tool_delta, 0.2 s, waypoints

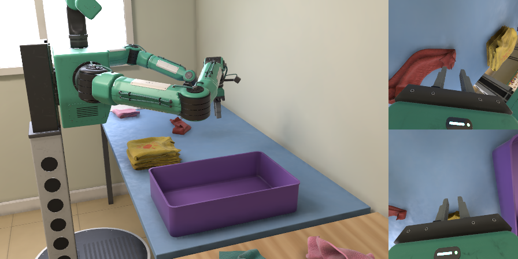R 91 530 1643, 7 100 3, 16 2 -99, 23. L -79 652 2019, -25 81 -53, -34 -59 -74, 34. Base. Camera 740, -1 34 94, 100 2 0

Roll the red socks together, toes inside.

R500500500 L501505499515500500500 B500500500
